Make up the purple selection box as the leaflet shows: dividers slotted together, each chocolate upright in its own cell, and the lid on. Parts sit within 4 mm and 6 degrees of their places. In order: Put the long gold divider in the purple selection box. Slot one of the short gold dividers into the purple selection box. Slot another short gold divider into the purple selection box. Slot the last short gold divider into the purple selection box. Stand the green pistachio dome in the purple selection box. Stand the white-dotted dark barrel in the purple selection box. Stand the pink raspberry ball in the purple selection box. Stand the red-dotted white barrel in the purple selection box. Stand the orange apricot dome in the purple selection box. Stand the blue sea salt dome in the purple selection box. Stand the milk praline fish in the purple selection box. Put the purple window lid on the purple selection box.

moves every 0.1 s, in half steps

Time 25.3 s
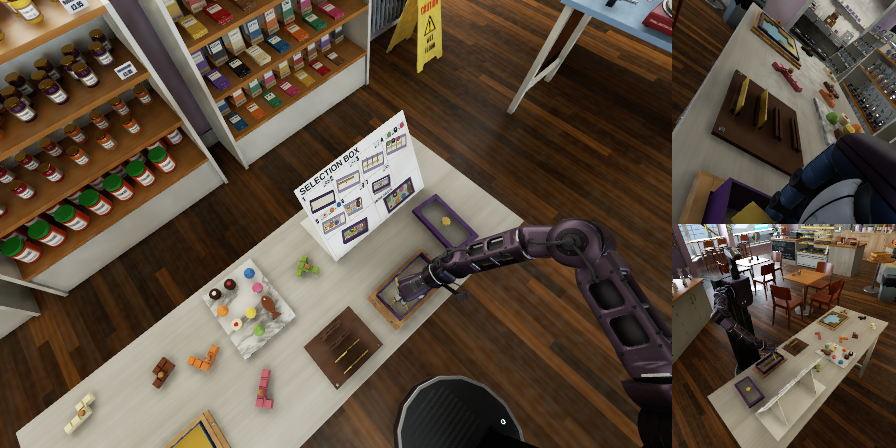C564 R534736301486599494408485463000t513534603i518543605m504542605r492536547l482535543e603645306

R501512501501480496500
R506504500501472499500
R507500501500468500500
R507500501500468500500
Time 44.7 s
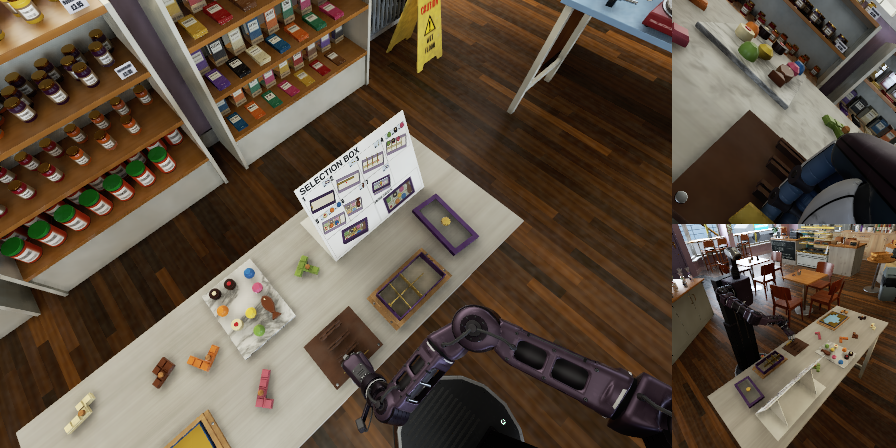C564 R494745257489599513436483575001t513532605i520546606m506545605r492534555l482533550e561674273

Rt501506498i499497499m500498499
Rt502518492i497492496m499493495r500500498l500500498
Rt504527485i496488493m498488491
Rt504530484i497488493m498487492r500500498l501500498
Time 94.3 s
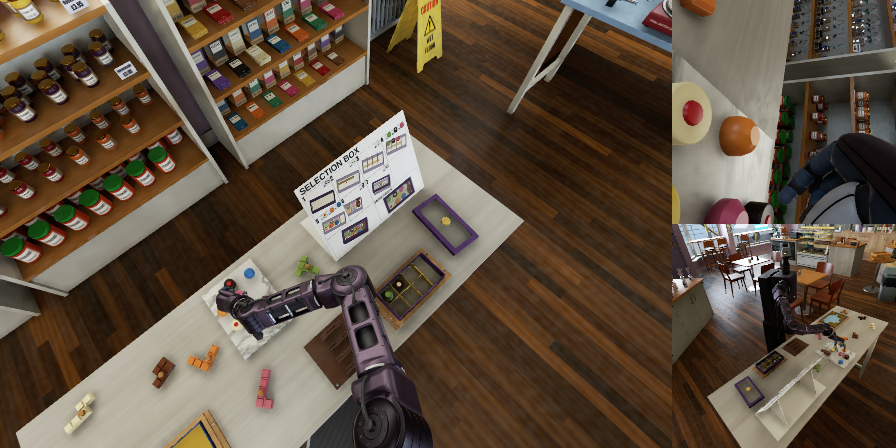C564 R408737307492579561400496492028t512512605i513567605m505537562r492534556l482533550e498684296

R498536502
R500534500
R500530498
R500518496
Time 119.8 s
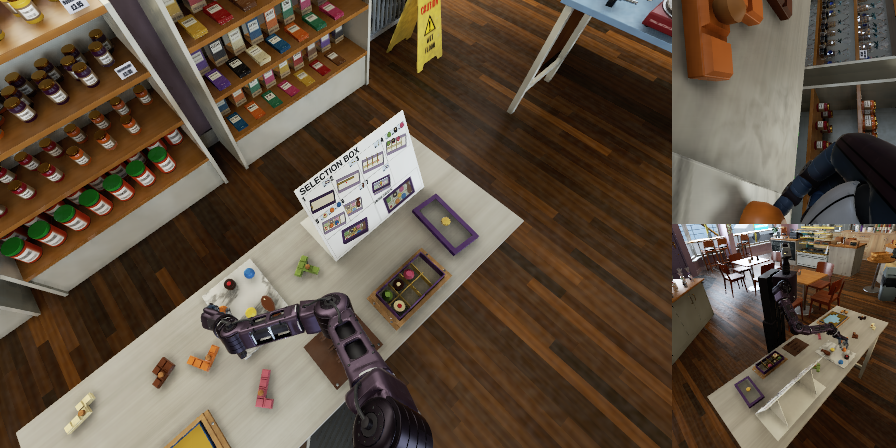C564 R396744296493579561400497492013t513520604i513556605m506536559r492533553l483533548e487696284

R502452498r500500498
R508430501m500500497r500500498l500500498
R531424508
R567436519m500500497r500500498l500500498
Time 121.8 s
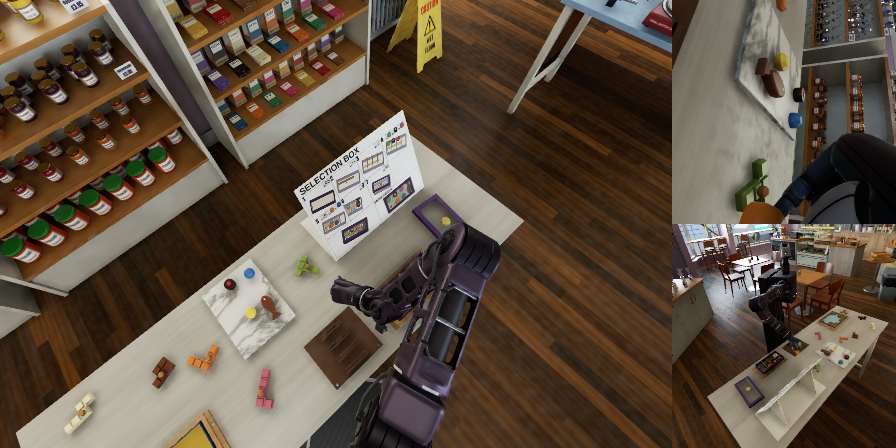C564 R493727310494579561400496495013t513521604i512555605m506538553r492535547l482535543e547634298

R623512493
R621514491
R619516489500502498500
R619518487
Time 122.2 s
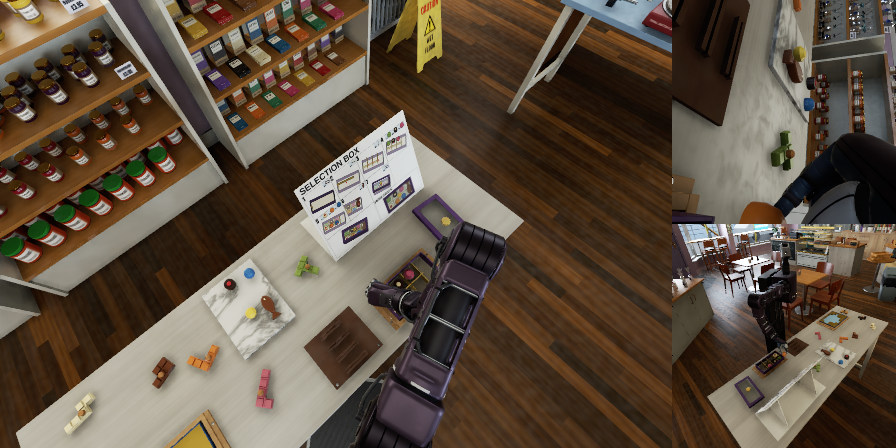C564 R514730309494579561400496495013t513521604i512555605m506538553r492535547l482535543e547630297

R613516486
R608516484500502500500
R587514486
R565512489t500512497r500501500
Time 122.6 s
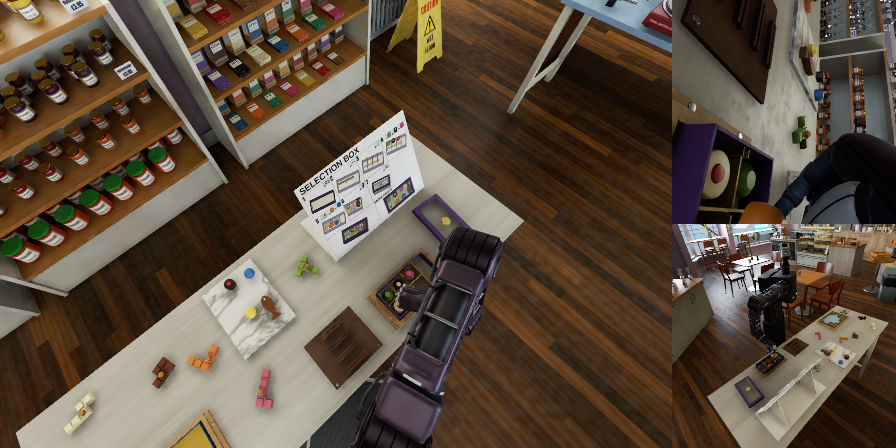C564 R537733306495579561400496496013t513521604i512555605m506538553r492535547l482535543e548634297

R541508493
R518504495
hold
hold
hold
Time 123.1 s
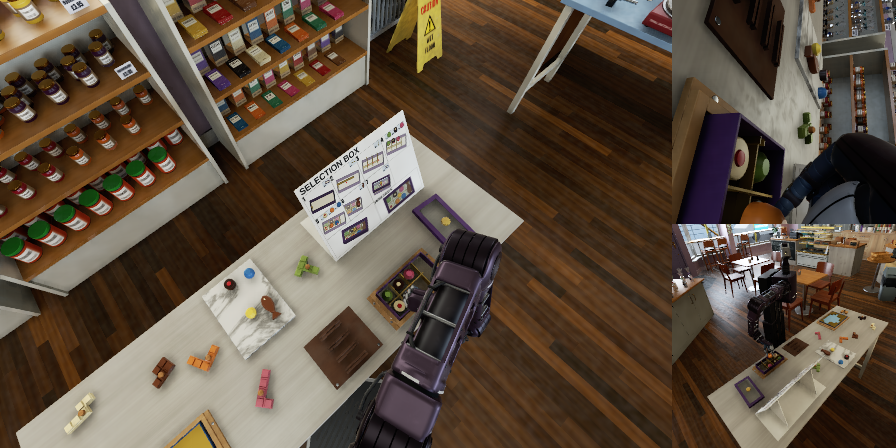C564 R540734305495579561400496497013t512521604i512556605m506538553r492536547l482536543e549637297

hold
R496500500
R494500500
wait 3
R498510500
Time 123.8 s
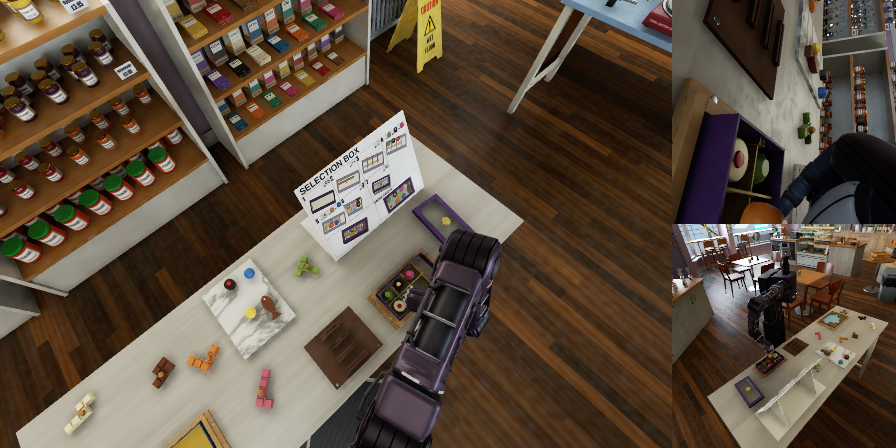C564 R540734305495579561400496497013t512521604i512556605m506538553r492536547l482536543e549637297

R498520502
R498524500
R498522500
R498520498
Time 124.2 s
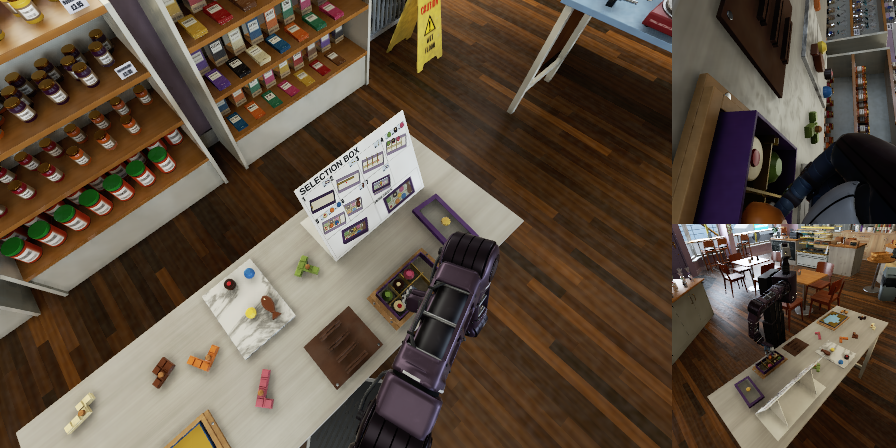C564 R540738305495579561400496497013t512521604i512556605m506538553r492536547l482536543e549641298

R496518500
R498512500
hold
R498500498
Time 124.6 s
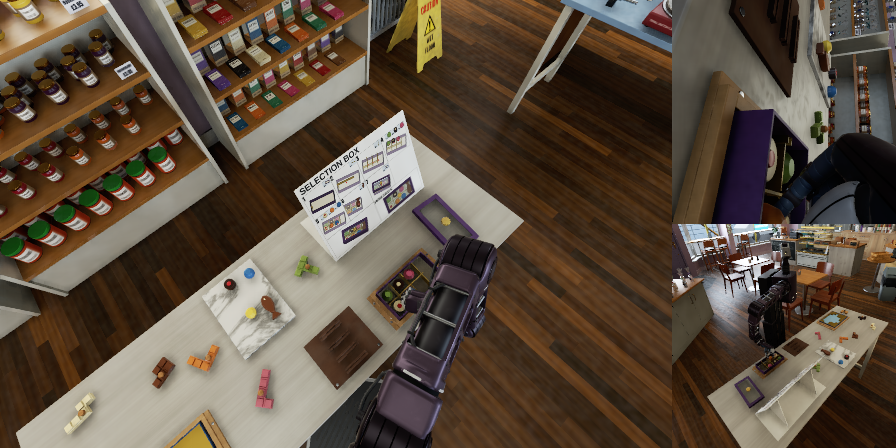C564 R540741306495579561400496497013t512521604i512556605m506538553r492536547l482536543e550643297

hold
hold
Rt500506499i501494499
Rt500499500i500499500
Rt500498500i500502500
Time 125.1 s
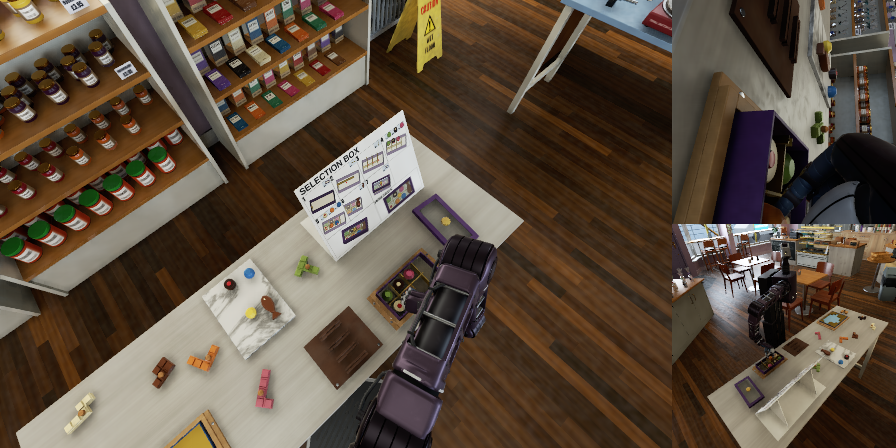C564 R540741305495579561400496497014t512520604i512556606m506538553r492536547l482536543e550643297

Rt500496500i500504500
hold
hold
hold
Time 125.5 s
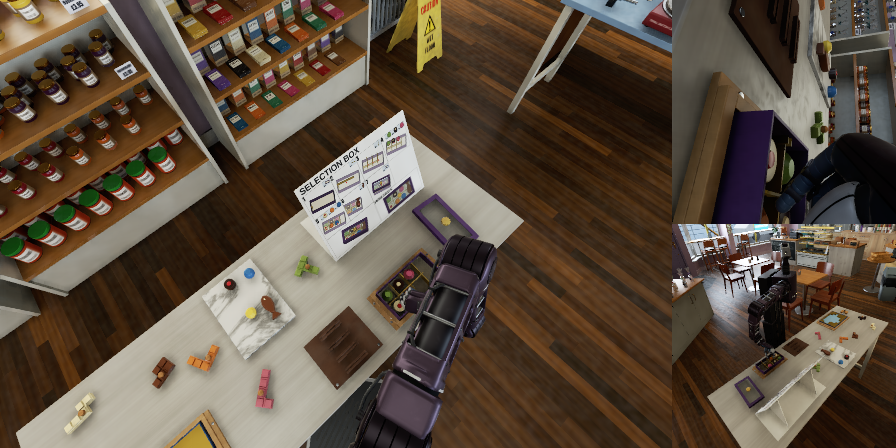C564 R540741305495579561400496497019t512517604i512560606m506538553r492536547l482536543e550643298

Rt501498500
R498490498
R498472498t501498500
R490450499i500501500
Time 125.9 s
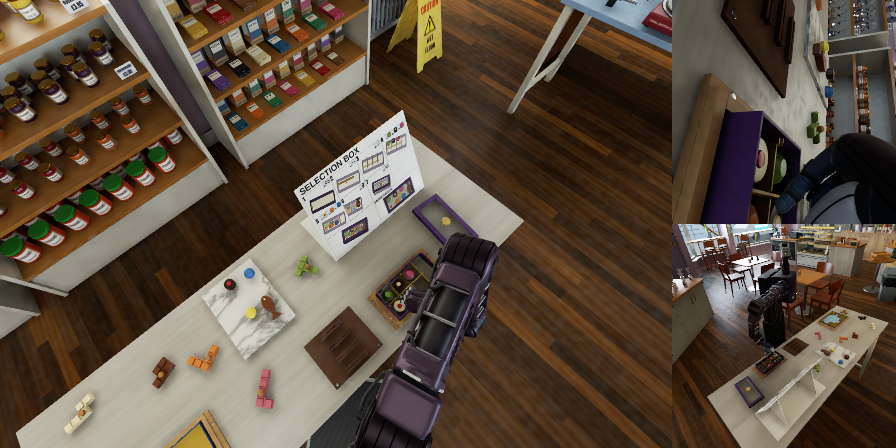C564 R540738305495579561400496497021t512516604i512560606m506538553r492536547l482536543e550641298

R474432504t500501500m500499504r500499504l500500502
R443434508500502500500m500500505r500499503l501498504
R409454513500504500500m499500505r500498504l501498505
R382474517500504500500m499500505r500499504l500499503
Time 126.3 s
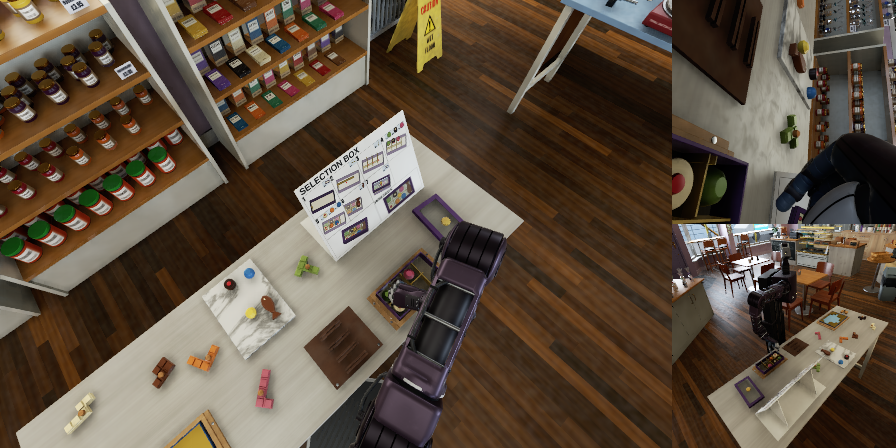C564 R531728307496579562400497498020t513517604i512561606m506537558r492534551l482534547e547628297

R374486519500504500500m500499504r500500504l500500502
R370490518500504500500m500500502
R372492516500504502500m500500502r500500502l500500501
R372494517500504502500
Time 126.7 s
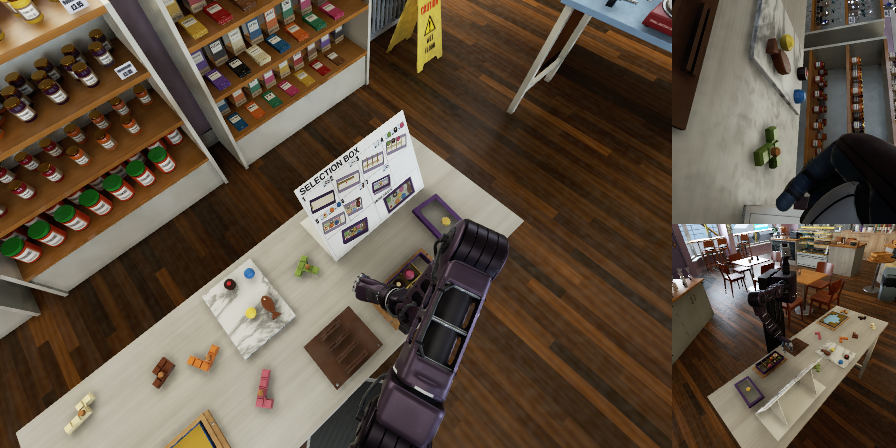C564 R504726311499579562400497502020t513517604i512562606m505536562r492534555l482534549e547627297

R372496517500504500500
R370500516500504500500
R372502517500504500500l500499501
R374504519500504500500
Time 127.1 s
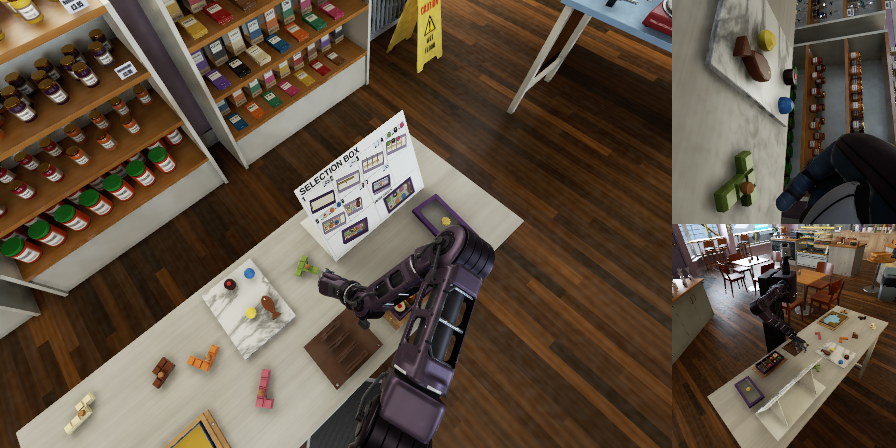C564 R480726315500579562400497505020t513517604i512562606m505536562r492534556l482533550e546638299

R374506519500504500500
R374510519500506502500
R374512517
R374514517502504500500
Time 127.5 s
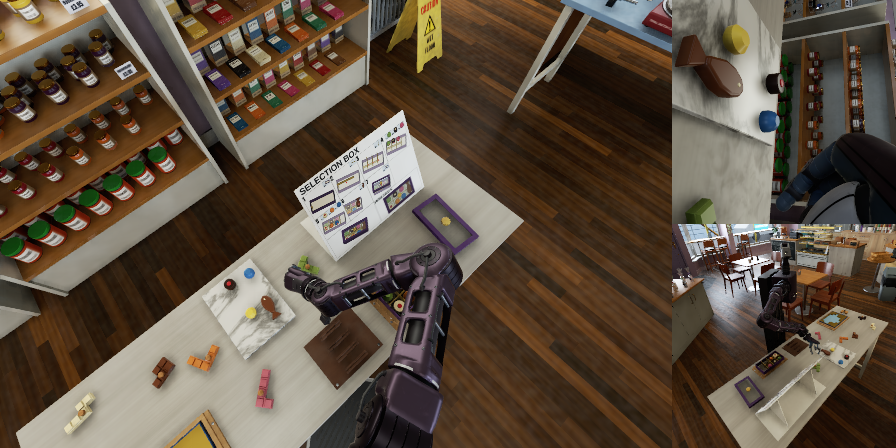C564 R456728319502579561400496508020t513517604i512562606m505536562r492534556l482533550e540662300

R372516517502504498500
R374518517502506498500e396590490
R376520517
R382520517502504500500
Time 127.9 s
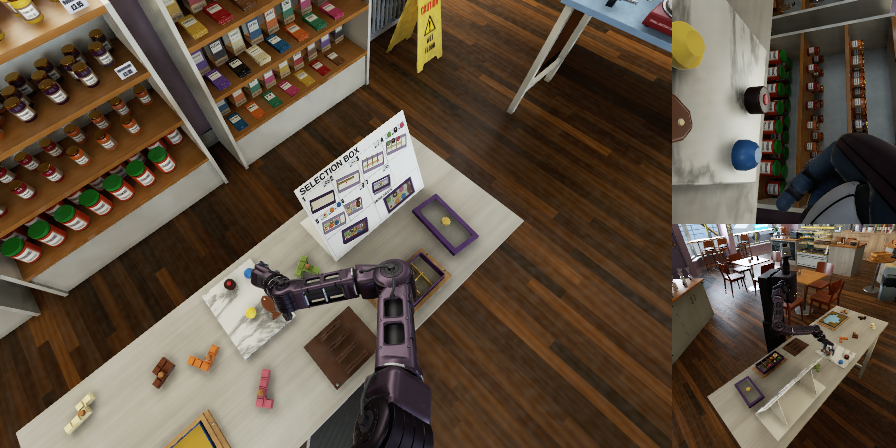C564 R432731323504579561401497510020t513517604i512562606m505536562r492534556l482533550e521680299

R391520514500504500500
R409518511
R433514509502502500500
R460510505
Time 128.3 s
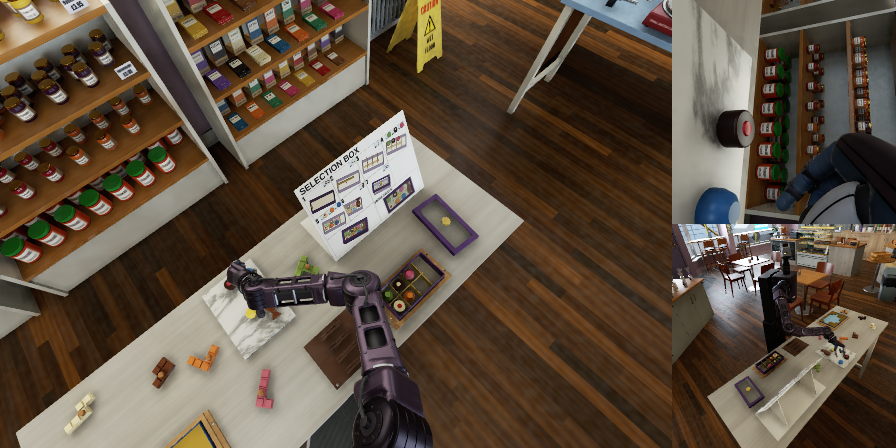C564 R415734325505579561401497512020t513517604i512562606m505536562r492534556l482533550e503687295

R482504503502502500500
hold
hold
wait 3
R502500498
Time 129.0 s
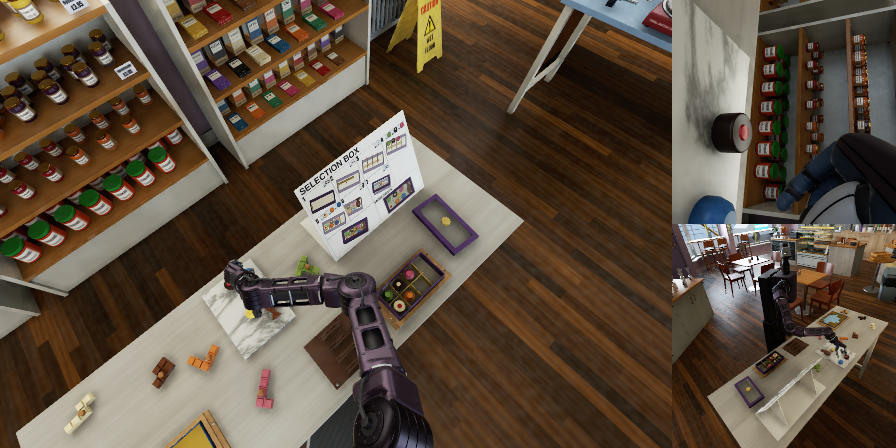C564 R414734326505579561401497513020t513517604i512562606m505536562r492534556l482533550e500688294

R504500496
hold
hold
hold
R496514502t500495500i500505499
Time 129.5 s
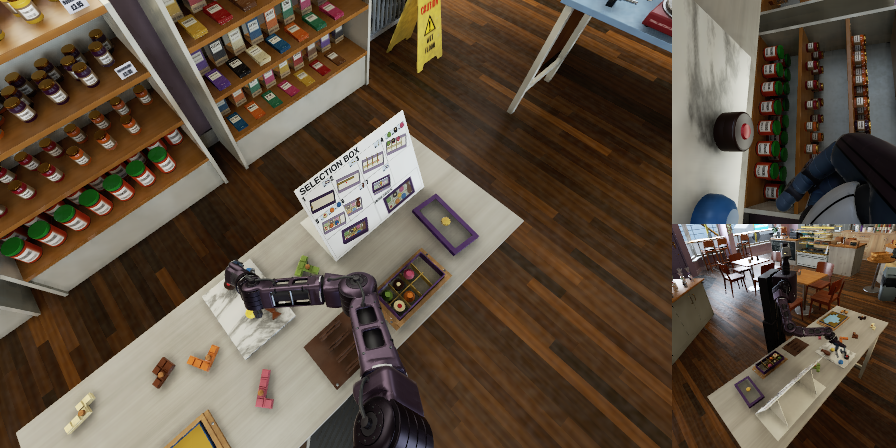C564 R414735326505579561401497513020t513517604i512562606m505536562r492534556l482533550e501688294

R494528504
R494538502i500504500
R498536500
R500534498
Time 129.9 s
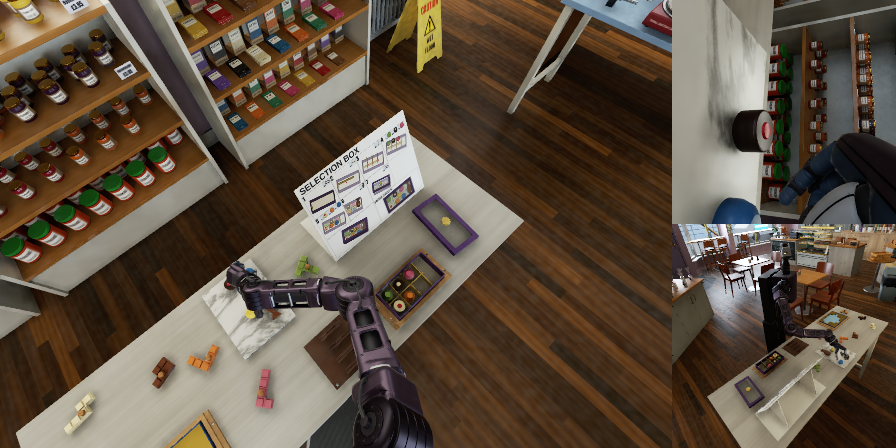C564 R413741326506579561401497513027t512512604i512567605m505536562r492534556l482533550e499691292

R500528498
R500518498
hold
hold
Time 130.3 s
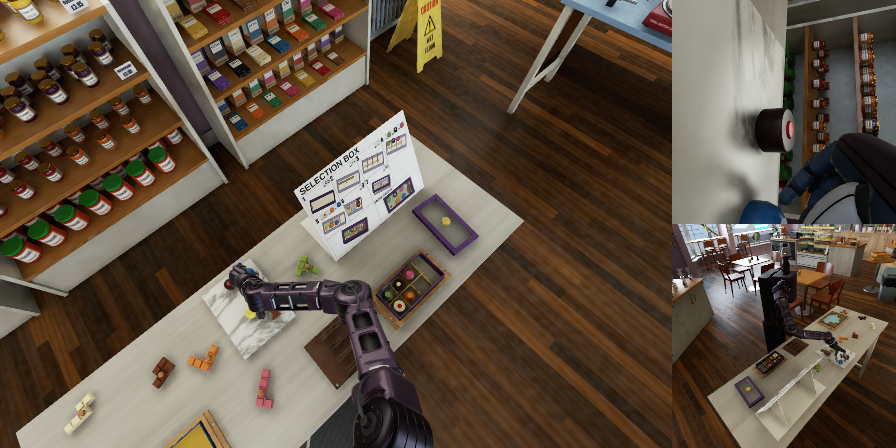C564 R413745326506579561401497513027t512512604i512567605m505536562r492534556l482533550e498692290

hold
Rt500505500i500495500
hold
Rt500505500i500495500
Rt500504500i500494500
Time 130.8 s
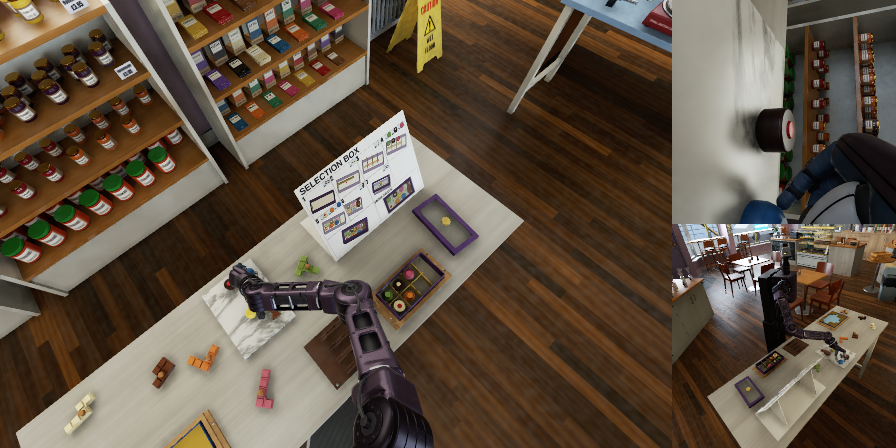C564 R413745326505579561401497513020t513516604i513562605m505536562r492534556l482533550e498692290

Rt500504500i500494500
Rt500504500i500494500
Rt500504500
Rt500503500i500495499
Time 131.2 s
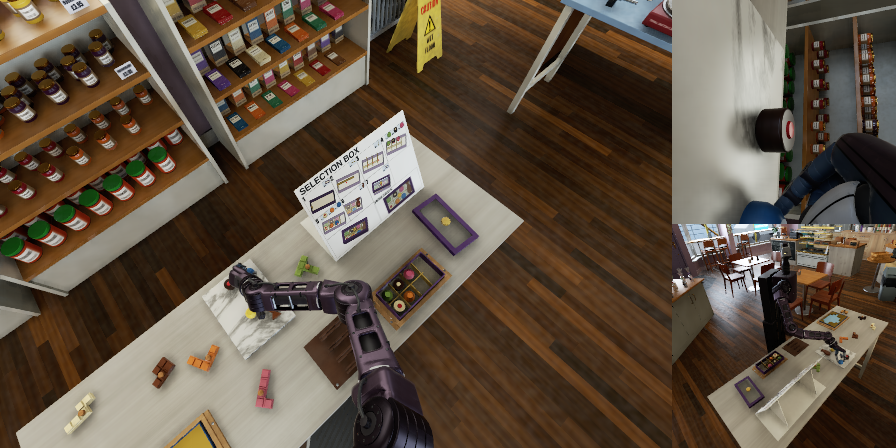C564 R413745326505579561401497513015t513519605i512558606m505536562r492534556l482533550e498692290

Rt500507498i501491497m500500498r500500498l501500499
Rt501512497i502487496m500500497l501500498
R500496498r500500497
R500482498t501513497m500500497l501500498
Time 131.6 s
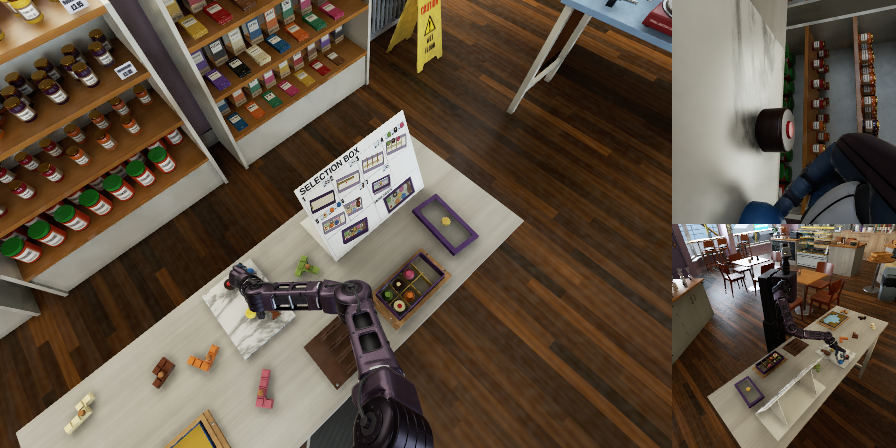C564 R413745326506579561401497513014t512520604i513556605m505537560r492534553l482533548e498692290

R500466498r500500498l501500498
R504442496500500502500m500500497r500500498
R514428497502502506500r500500498l500500498
R542432495503506518500
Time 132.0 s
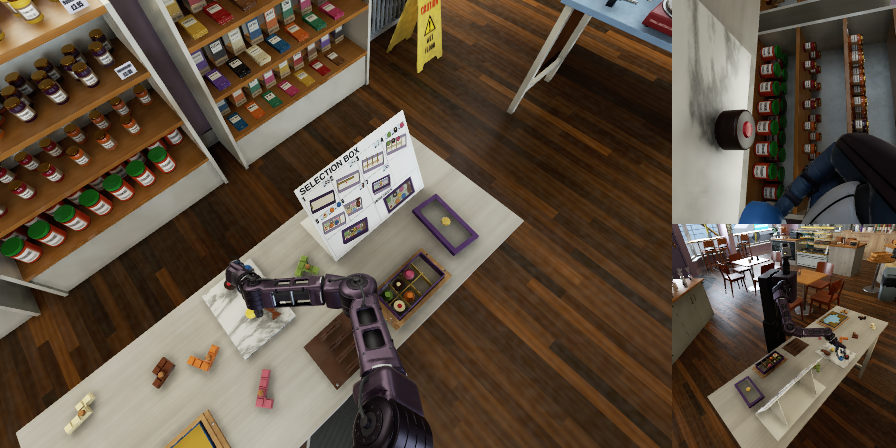C564 R415734326504579562401494514014t512520604i513556605m505537556r492534551l483533546e501689293

R573446493504508530500m500500498r500500498l500500498e599480521
R597466489503510536500
R605480488505512538500
R611490486505516538500m500501498r500501498l500501499
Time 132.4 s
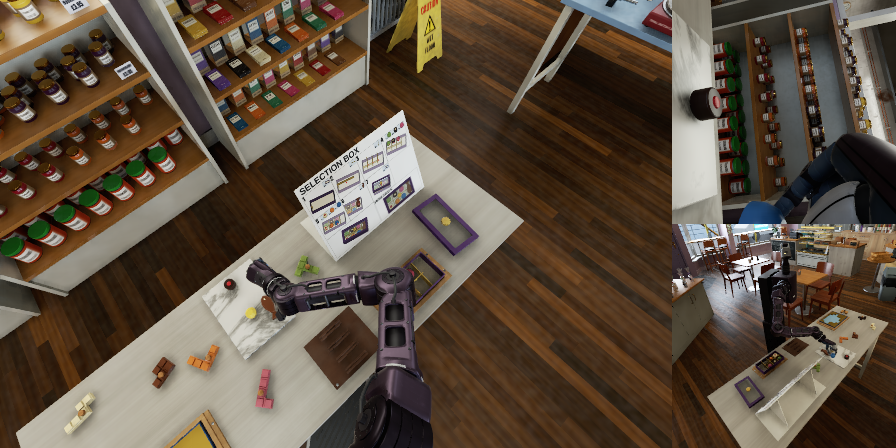C564 R432728325490576564406471520014t512520604i513556605m505537555r492533549l483533544e522686295

R617492487507520537500
R621494487508522533500
R621496487508524527500e587458486
R619498487506526521500r499501499l500501499
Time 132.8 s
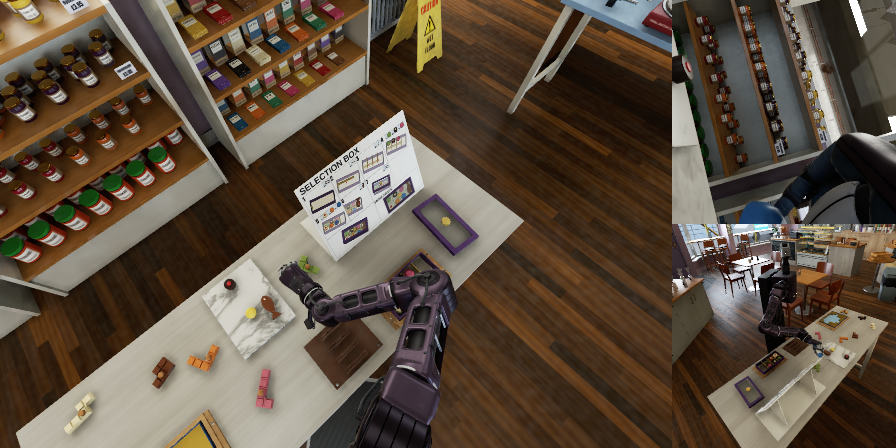C564 R452726323484571568417453529014t512520604i513556605m505538553r492534548l482534543e542680292

R619498487507528517500
R619500487505532510500
R619502487506534506500e554474478
R617504487502538500500e559492462
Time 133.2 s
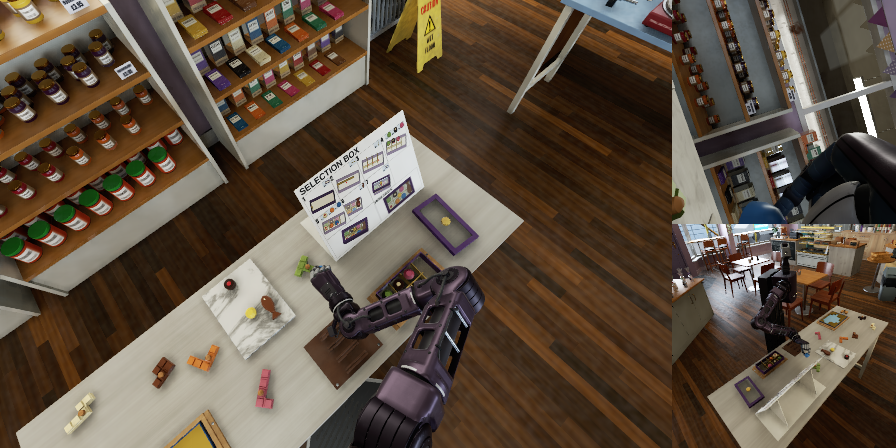C564 R478726320493568573429445545014t512520604i513556605m505538553r491535547l482535543e552671291

R619508487500540496500e568506445
R617506489496542494500e571512431
R613508490495542490500e573522415
R607508492491542487500e569528403
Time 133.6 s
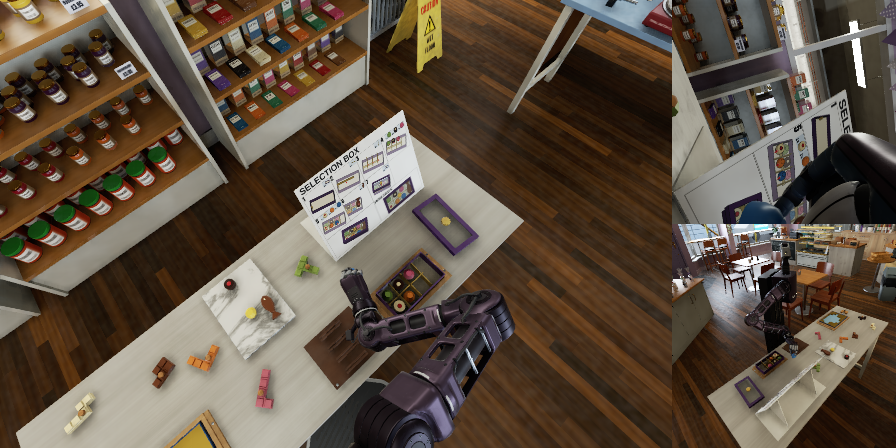C564 R500727318515570570441450564014t512520604i513556605m505538553r491535547l482535543e565673279

R603510494489540487500e558532398
R593510493487538487500e545530405
R587510494485538487500e530528416
R581510494481538487500e520528425
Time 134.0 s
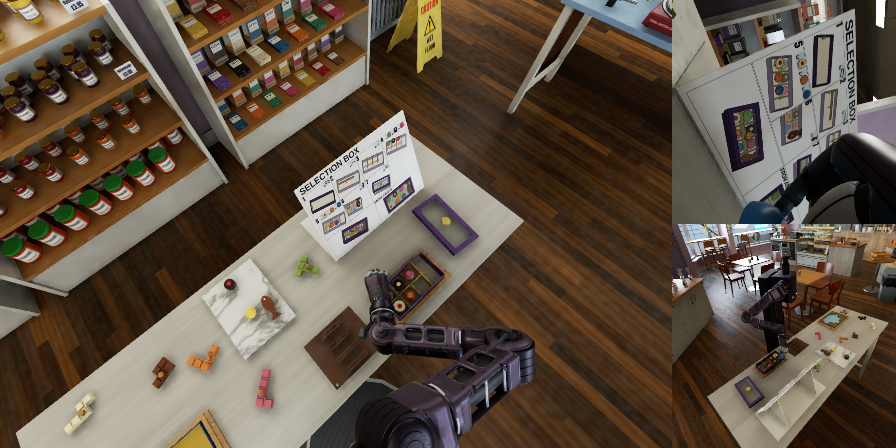C564 R517729316535574558454459579014t512520604i513556605m505538553r491535547l482535543e574678261

R579510496481536487500e513528431
R573510495479534488500e505532438
R570510497479534488500e498534446
R568510497477534490500e486546443
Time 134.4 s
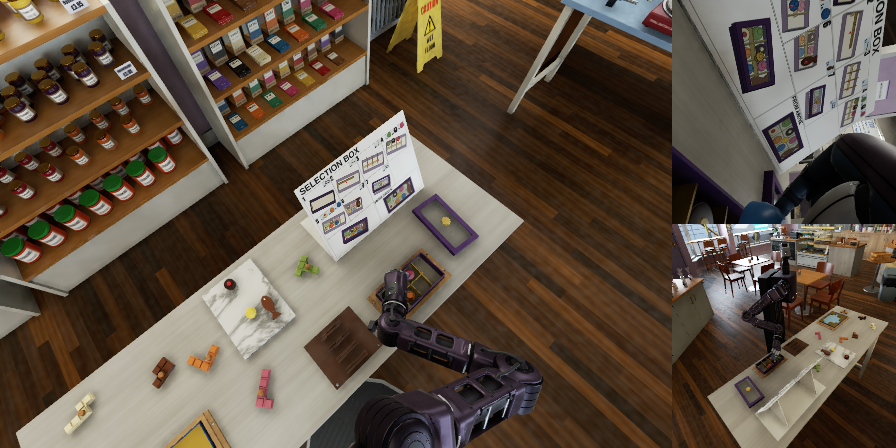C564 R535731315553577534474477594014t512520604i513556605m505538553r491535547l482535543e576684248

R564508499477532492500e464574425
R556508498478528494500e436600415
R546508497480524495500e408610421
R536506499484520495500e394600442
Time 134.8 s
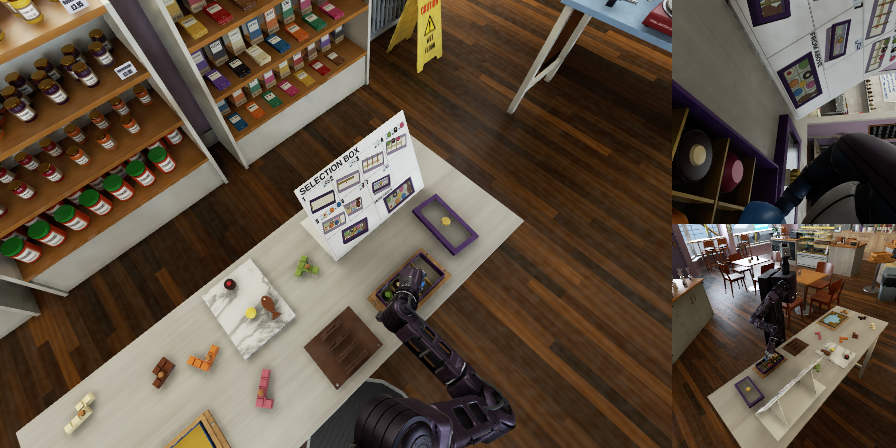C564 R546733314560579512491491599014t512520604i513556605m505538553r491535547l482535543e565701233

R528506498486516497500e397582462
R516504499492510497500e429550481
R506502498e468520494
R500498500500500498500e494504500
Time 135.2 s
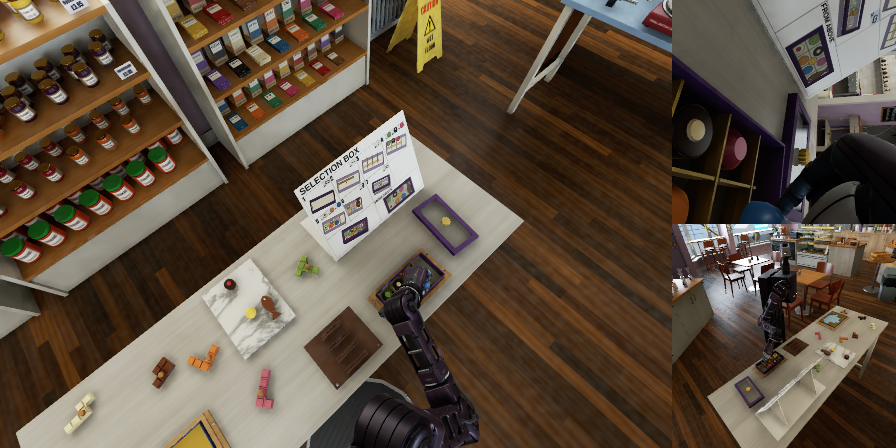C564 R549734314561579505497496600014t512520604i513556605m505538553r491535547l482535543e551711228

hold
hold
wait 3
R494500500
Re490506501
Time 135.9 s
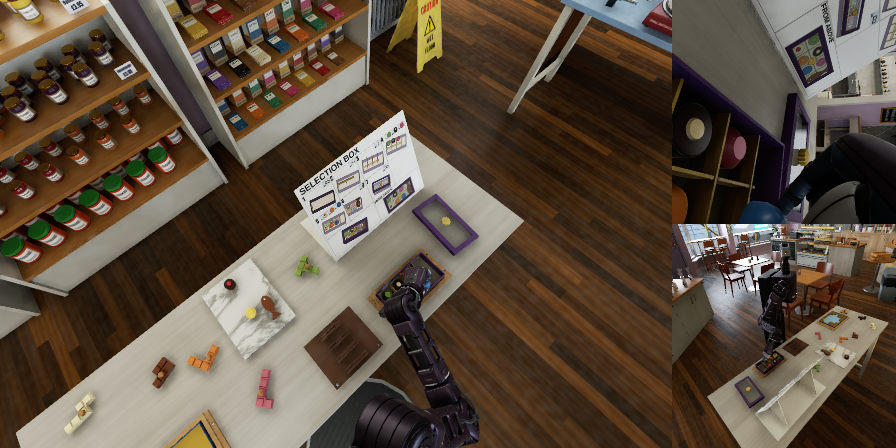C564 R549734314561579505497496600014t512520604i513556605m505538553r491535547l482535543e551712228

hold
hold
hold
R498510502
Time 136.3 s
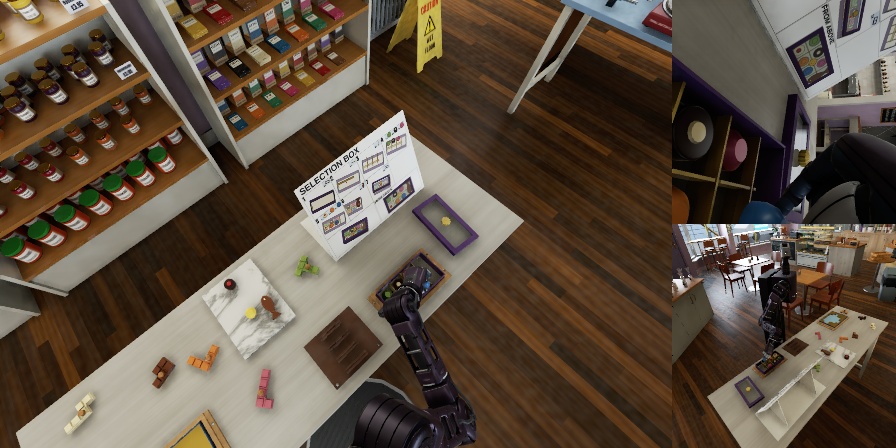C564 R549734314561579505497496600014t512520604i513556605m505538553r491535547l482535543e550712228

R498520504t502513497r500501500
R498526504
R498524502
R498522498
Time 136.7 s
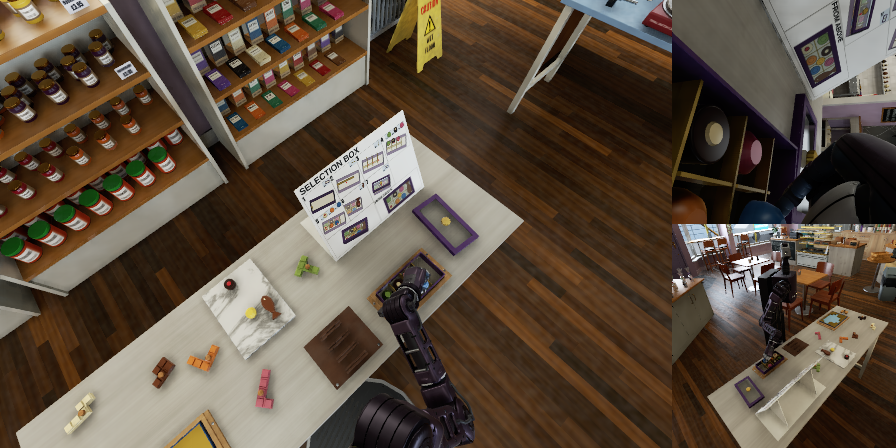C564 R549738315561579505497496600014t513520604i513556605m505538553r491536547l482535543e549713228

R496520498
R496512498
hold
R498500500
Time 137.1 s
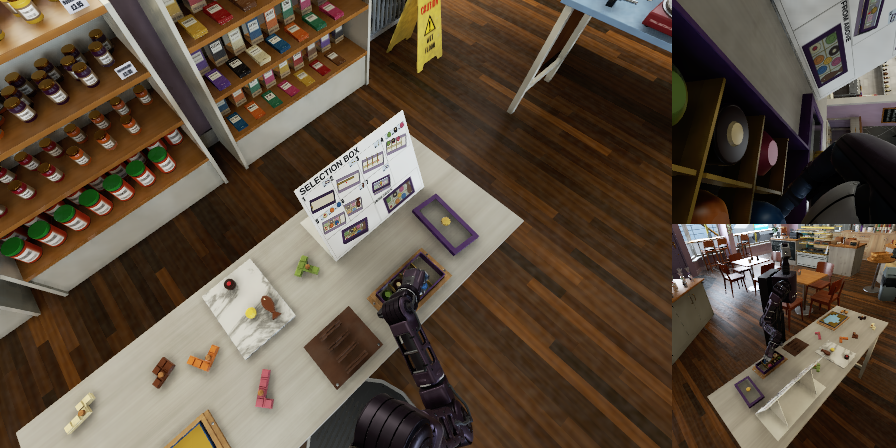C564 R549741314561579505497496600014t513520604i513556605m505538553r491536547l482535543e548713227

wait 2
Rt501507499i501495499
Rt500499500i500499500
Rt500498500i500502500
Rt500497500i500503500
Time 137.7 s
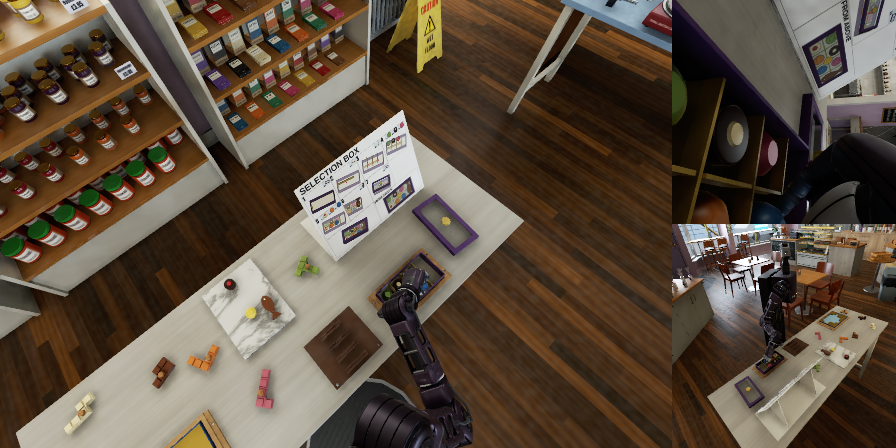C564 R549741315561579505497496600017t513518604i513558605m505538553r491536547l482535543e548713227

hold
hold
R498490498
R498474498
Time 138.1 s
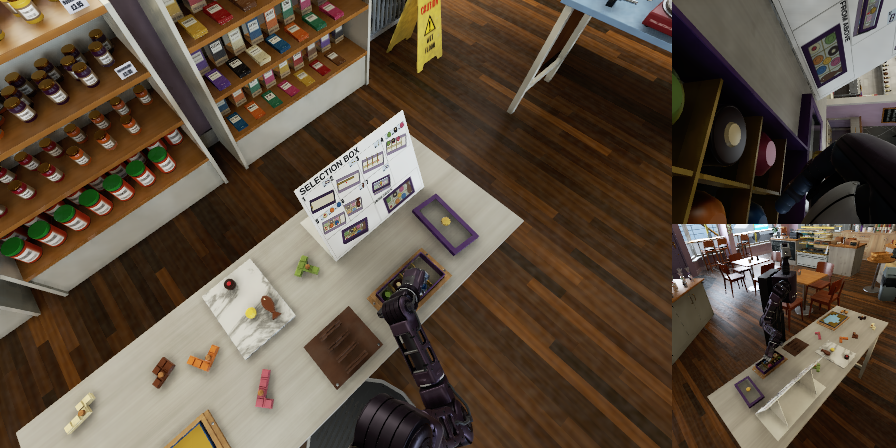C564 R549740314561579505497496600019t514517604i513559605m505538553r491536547l482535543e548713227

R492452499502498498500t499498500
R478434502506492498500t499500500i500501500m500499502r500500501l500500501e491504511
R453436507510486497500m500500505r500497503l500499504e466518503
R425456510518476495500i500501500m500500505r500498505e456520495
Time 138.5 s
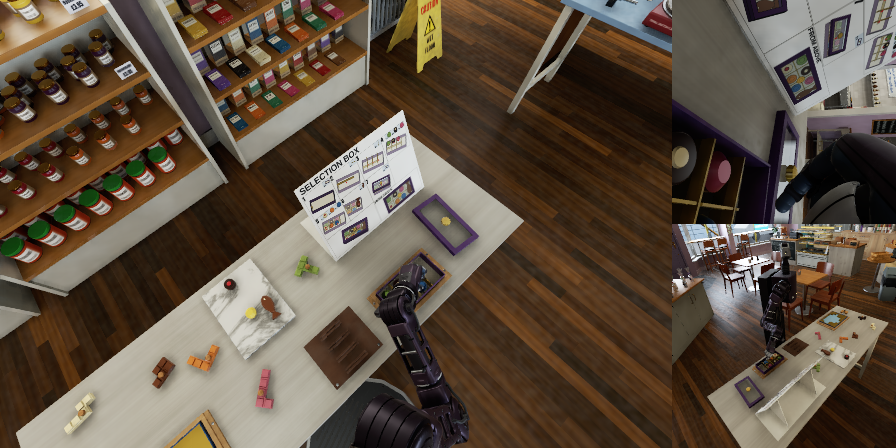C564 R543729316562578513490492599020t513516604i513560605m505537557r492534549l482534545e546714228

R407478511522470496500t500501500i500501500m500500505r500499503e467514487
R401488511522466498500m500500504r500500502l501498503
R403492507520464501500m500500503r500500502l501499503
R407496505518462505500l500500503e505498490
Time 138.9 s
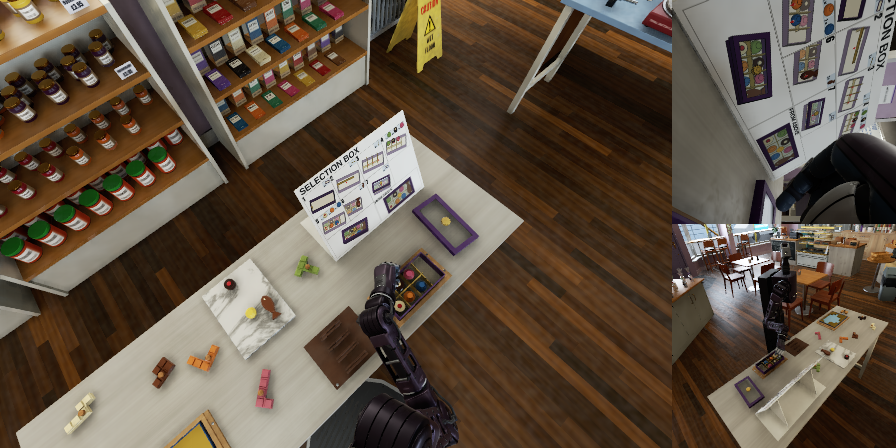C564 R525726318557574537468478592019t513517604i513561605m505537561r492534553l482532549e541716226

R412496501514460507500m500500501r500500502l500500501e534484507
R416498498509458509500r500500502l500500501e558474524
R422500494505458508500e562470533
R426502492501458510500e548474532
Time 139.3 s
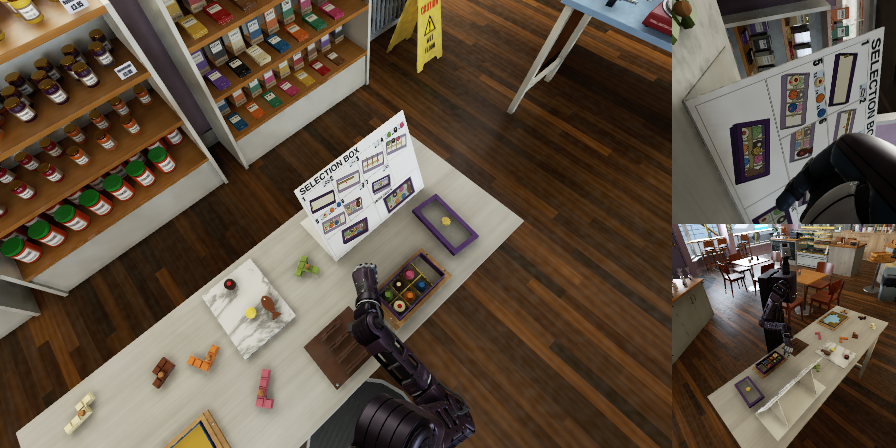C564 R509726319541573555446471579019t513517604i513561605m505537562r492534555l482533550e549713229

R429502491497458510500r500500501e530482524
R430502491495458510500e524484524
R433502489493458508500
R437502489493458508500
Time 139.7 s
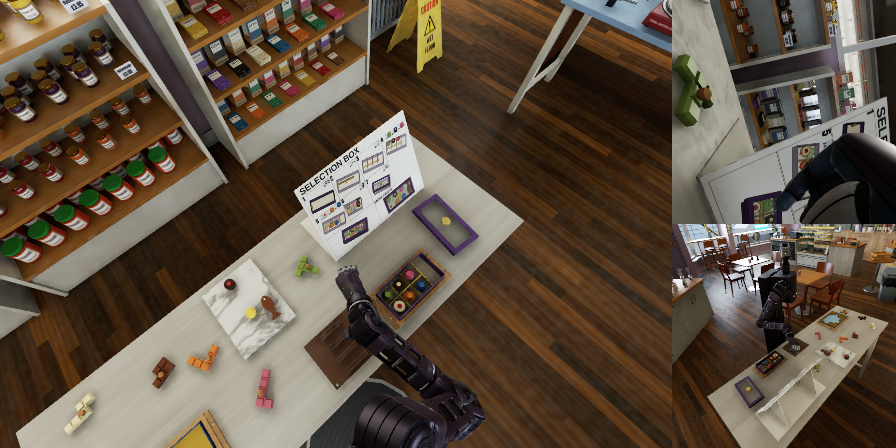C564 R495726317521577561429469563019t513517604i513561605m505537562r492534556l482533550e554710234

R439504487491458507500
R443504488489458507500
R443502488488460505500
R445504488486460503500
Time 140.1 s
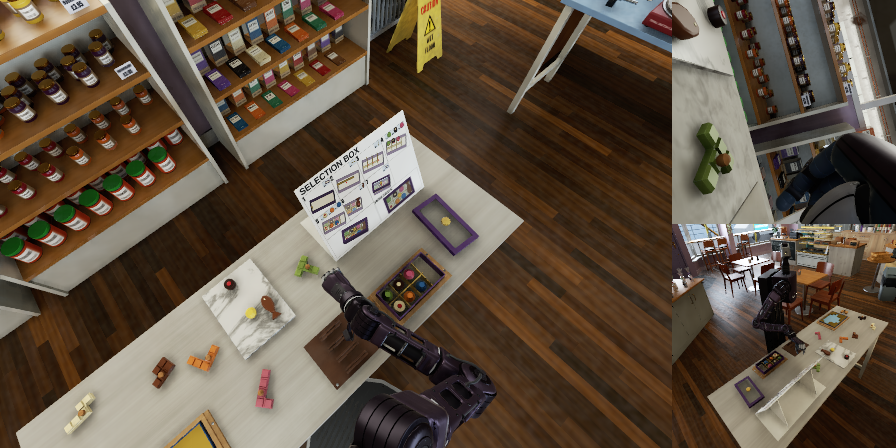C564 R483727315501581558415470544019t513517604i513561605m505537562r492534556l482533550e560704244

R447504486486460501500
R449504486486460501500
R449504484486460499500
R449504484484460499500
